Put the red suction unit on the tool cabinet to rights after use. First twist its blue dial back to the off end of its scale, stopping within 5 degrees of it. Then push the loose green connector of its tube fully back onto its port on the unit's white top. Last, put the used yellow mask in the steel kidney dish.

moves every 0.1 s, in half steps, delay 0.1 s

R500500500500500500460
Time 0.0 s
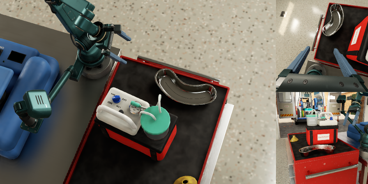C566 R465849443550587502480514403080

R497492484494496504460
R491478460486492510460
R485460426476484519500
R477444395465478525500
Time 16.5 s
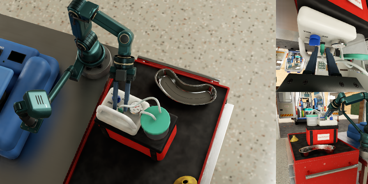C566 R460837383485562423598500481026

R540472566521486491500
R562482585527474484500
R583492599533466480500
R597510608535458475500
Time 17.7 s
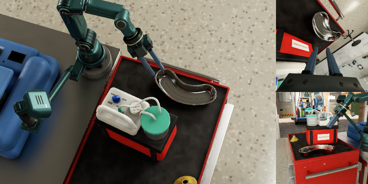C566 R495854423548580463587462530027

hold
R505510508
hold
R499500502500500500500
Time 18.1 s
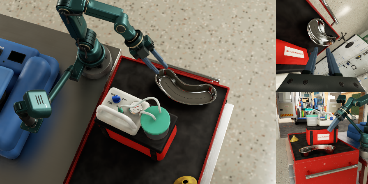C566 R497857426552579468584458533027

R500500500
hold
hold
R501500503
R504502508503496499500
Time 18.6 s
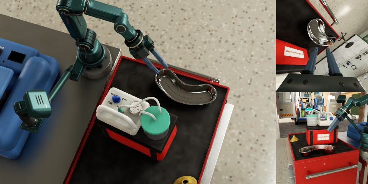C566 R497857426552579467584458533027

R509504516503492497500
R516506525507488494500
R524506534510484491500
R531506543511482487500
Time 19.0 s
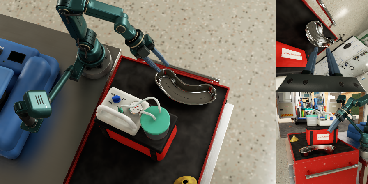C566 R498858429555579471582456536027

R537504550513478483500
R541500556512476479500
R545494557513476475500
R549488558511478470500
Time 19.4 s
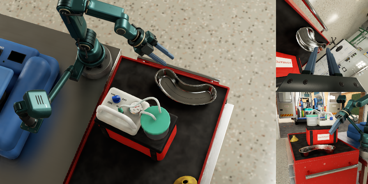C566 R505858438566574485571444542027

R550482555510480467500
R548476548507484464500
R546470536503488463500
R542468524499496461500
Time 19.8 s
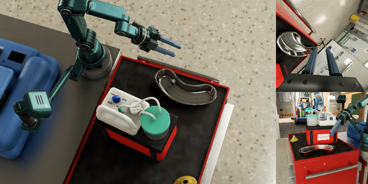C566 R512856445578562495557432546027

R536468511496504464500
R529470498493512467500
R520476482490518471500
R509484469487526478500
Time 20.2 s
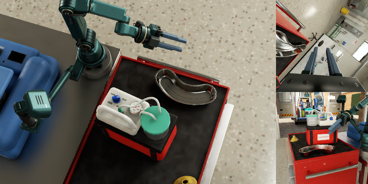C566 R518850446589544491543422546027

R496494458484532486500
R484506451482536496500
R470520448482540504500
R457532448483540513500
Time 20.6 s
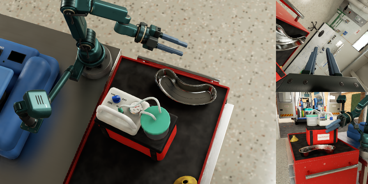C566 R517850439589536471546424545027

R448542451485540522500
R439550456487538529500
R434554465489536534500
R429558474492532538500
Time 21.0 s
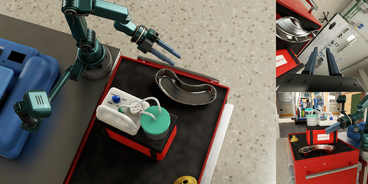C566 R508857432575544450564434539027

R428556482494528538500
R429552489496524539500
R433548497499520538500
R440542501500516534500
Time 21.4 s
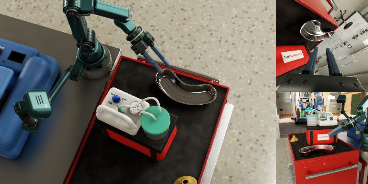C566 R497865430557556440581450531027

R450536503502512529500
R460528504502508524500
R471520504502506518500
hold
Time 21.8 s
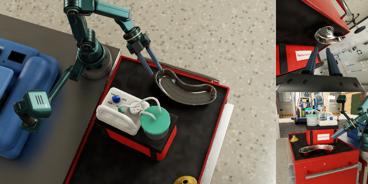C566 R491870430546563437588461526027

R491506501
hold
hold
hold
R503524497
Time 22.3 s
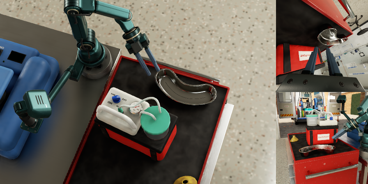C566 R489871430543565437590464525027

R507550492
R511572487
R512580485502498501500
R513572483
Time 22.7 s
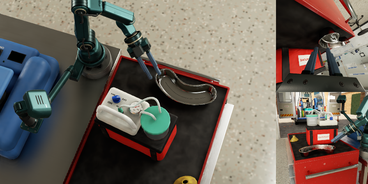C566 R490880428543564437590464525027

R513560481
R517548477
R517540477
R513526481
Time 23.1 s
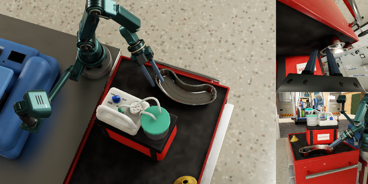C566 R493889425543565438590464525027

R508514490
hold
hold
hold
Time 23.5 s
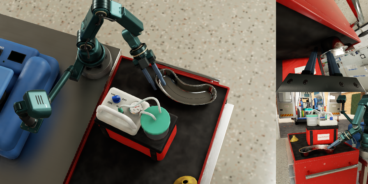C566 R494890424543565438590464525027

R500500500500500500473
hold
hold
hold
hold
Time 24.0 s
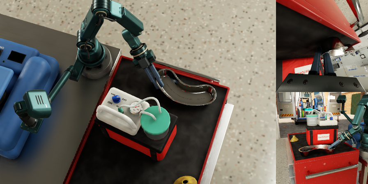C566 R494891424543565438590464525008

hold
R500482500
R500464500
R500444500
R501430503
R502418507
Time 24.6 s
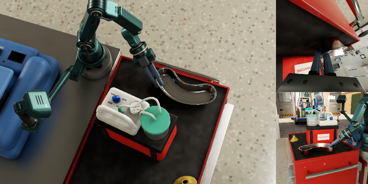C566 R494886424543566438590465525008

R503410510
R505412510
R504424508
R504448506
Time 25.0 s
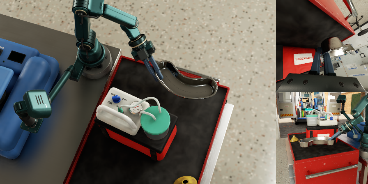C566 R494873425543565438590464525008

hold
hold
R500494500
hold
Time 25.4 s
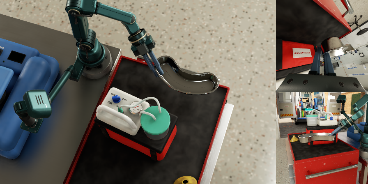C566 R494867426543565438590464525008

hold
hold
R525494503503506486500
R554488505509512471500
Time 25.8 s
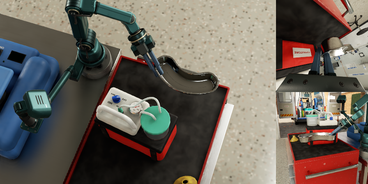C566 R495867426544565438590463525008

R591480512520518452500
R618474520528522436500
R638472530538526425500
R647472535546528417500
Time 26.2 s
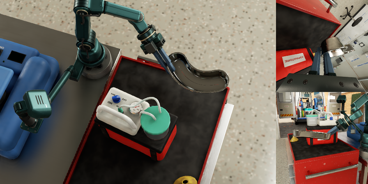C566 R508864427553560439580441511008

R647476541553530413500
R642478544560530413500
R629480543563528415500
R620482540567528416500
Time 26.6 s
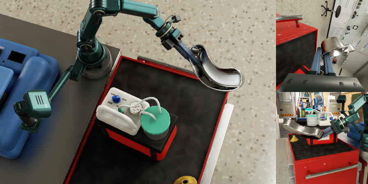C566 R531860434567549445545413478008

R606482535568528419500
R595482526572530420500
R582482513571530422500
R572480501570534421500
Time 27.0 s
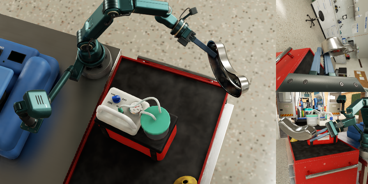C566 R547858439577537449501419442008

R559478484565536422500
R548474469561540420500
R533470450558544417500
R517468436553548415500
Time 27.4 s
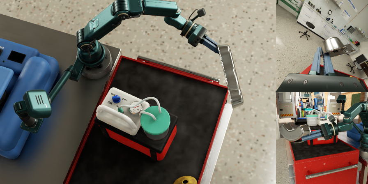C566 R557854435579522442454458422008

R499464421544550414500
R482462410536552413500
R460460400529556410500
R443462394522556410500
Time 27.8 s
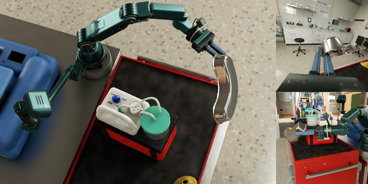C566 R556848421565503424424505435008

R424466387514556409500
R411470382507554411500
R406476374497548420500
R412484367492540435500
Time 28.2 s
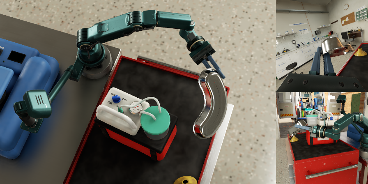C566 R544843403536484408421547461008

R426494364488528457500
R444502362489516477500
R460510370491506495500
R472516381493500506500
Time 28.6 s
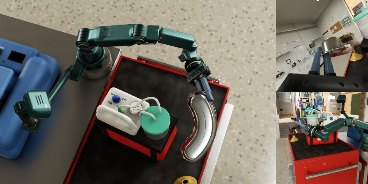C566 R534843381521473406426559467008

R479522396496496511500
R482524410499496515500
R486522429501496515500
R488518445501496513500
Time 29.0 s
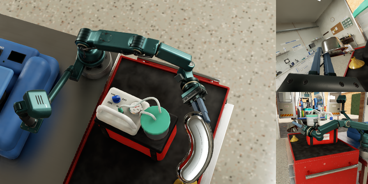C566 R531846367524473407424555465008

R492512465
hold
hold
R501500498499500502500
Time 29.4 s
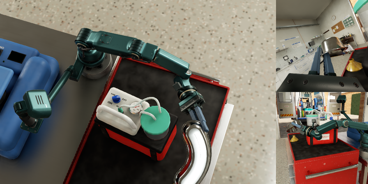C566 R529848361526475407422551464008

hold
hold
R501522498
R501542496499498502500
R502560494
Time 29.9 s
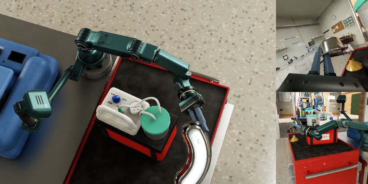C566 R530851361527475407422551464008

R502562494499498502500
R501558496499498502500
R501550498
R501542498
